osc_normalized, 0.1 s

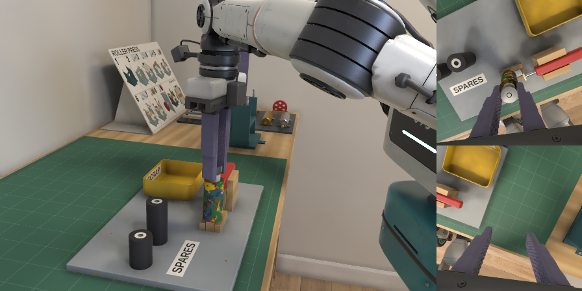R 378 -410 204, 0 0 -100, 0 -100 0, 60. L 437 -120 127, 0 0 -100, -48 -87 0, 26. Camera 450 551 393, -3 -95 -31, -100 1 4

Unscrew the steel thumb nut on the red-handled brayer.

[0.000, 0.000, 0.000, 0.000, 0.000, 0.000, 0.07, 0.001, 0.000, 0.002, 0.000, 0.001, 0.153, 0.75]
